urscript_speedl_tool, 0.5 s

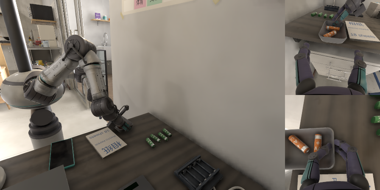R -55 361 522, 45 78 43, 69 0 -73, 1, tips 0 -6 97, 8 7 97, -8 5 97. L -155 357 630, 67 32 -67, -71 0 -71, 83, tips 0 50 96, 8 -49 97, -8 -49 97. Camera 381, 1 37 93, 100 -4 0

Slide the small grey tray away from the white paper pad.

speedl(in_tool([0.007, 0.002, 0.006, 0.01, 0.00, -0.01]), a=5) # right
rq_move(255) # right
set_thumb([0.000, 0.027, -0.017]) # right
set_index([0.000, -0.018, -0.012]) # right
set_middle([0.000, -0.017, -0.012]) # right
speedl(in_tool([0.000, 0.000, 0.000, 0.00, 0.00, 0.00]), a=5) # left
rq_move(0) # left
set_thumb([0.000, 0.000, 0.000]) # left
set_index([0.000, 0.000, 0.000]) # left
set_middle([0.000, 0.000, 0.000]) # left
